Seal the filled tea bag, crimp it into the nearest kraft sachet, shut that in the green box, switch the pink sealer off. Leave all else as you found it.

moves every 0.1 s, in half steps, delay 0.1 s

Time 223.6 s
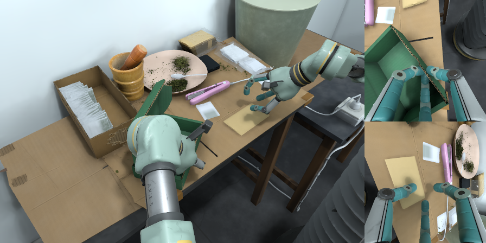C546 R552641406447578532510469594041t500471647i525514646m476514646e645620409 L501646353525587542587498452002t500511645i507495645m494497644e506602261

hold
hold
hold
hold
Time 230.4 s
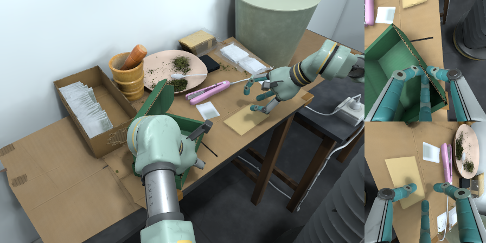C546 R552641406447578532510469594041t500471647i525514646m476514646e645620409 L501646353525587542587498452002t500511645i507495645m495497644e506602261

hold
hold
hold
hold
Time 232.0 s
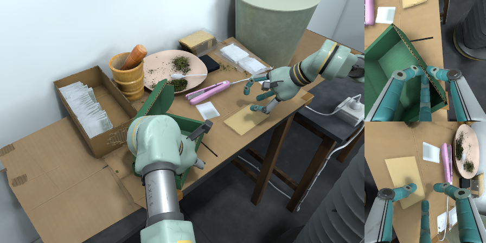C546 R552641406447578532510469594041t500471647i525514646m476514646e645620409 L501646353525587542587498452002t500511645i507495645m495497644e506602261

hold
hold
hold
hold
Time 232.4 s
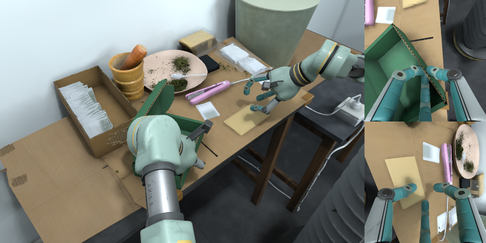C546 R552641406447578532510469594041t500471647i525514646m476514646e645620409 L501646353525587542587498452002t500511645i507495645m495497644e506602261

hold
hold
hold
hold
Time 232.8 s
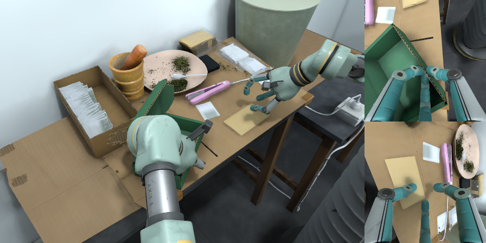C546 R552641406447578532510469594041t500471647i525514646m476514646e645620409 L501646353525587542587498452002t500511645i507495645m495497644e506602261

hold
hold
hold
hold
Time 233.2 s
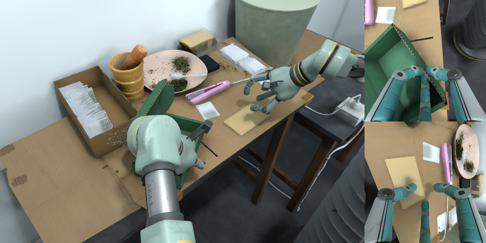C546 R552641406447578532510469594041t500471647i525514646m476514646e645620409 L501646353525587542587498452002t500511645i507495645m495497644e506602261

hold
hold
hold
hold
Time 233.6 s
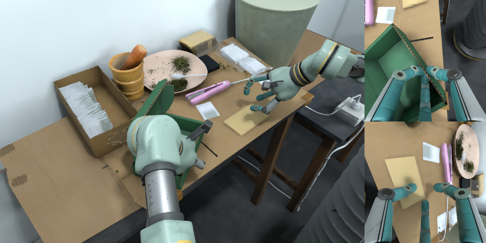C546 R552641406447578532510469594041t500471647i525514646m476514646e645620409 L501646353525587542587498452002t500511645i507495645m495497644e506602261

hold
hold
hold
hold
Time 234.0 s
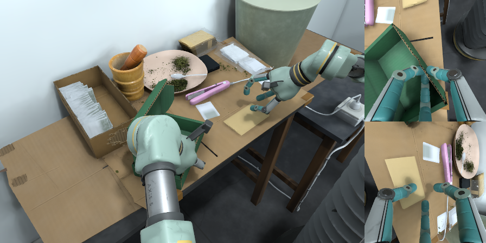C546 R552641406447578532510469594041t500471647i525514646m476514646e645620409 L501646353525587542587498452002t500511645i507495645m495497644e506602261

hold
hold
hold
hold
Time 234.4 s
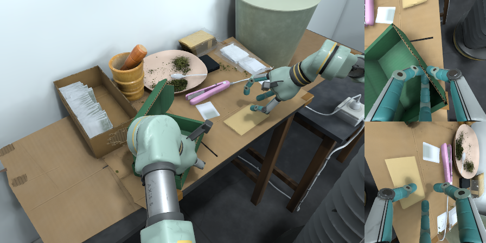C546 R552641406447578532510469594041t500471647i525514646m476514646e645620409 L501646353525587542587498452002t500511645i507495645m495497644e506602261

hold
hold
hold
hold
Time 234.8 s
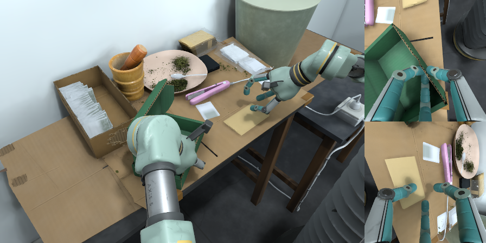C546 R552641406447578532510469594041t500471647i525514646m476514646e645620409 L501646353525587542587498452002t500511645i507495645m495497644e506602261

hold
hold
hold
hold
